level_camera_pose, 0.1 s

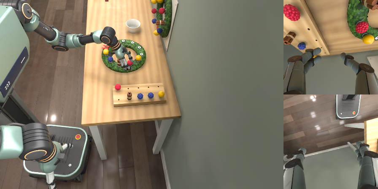R -233 706 174, 0 100 0, 9 0 100, 126, tips 0 -75 146, 12 74 147, -12 74 147. L -13 886 830, 53 85 -7, 17 -3 98, 50, tips 0 34 146, 12 -33 147, -12 -33 147. Base. Camera 1048, 5 82 57, 100 -6 0
R442676293500600500509500600126t500500500i500500500m500500500 L497721458553585493517497598050t500500500i500500500m500500500 B500500500

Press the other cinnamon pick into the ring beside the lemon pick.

L493723445550585484533499594050m500499500
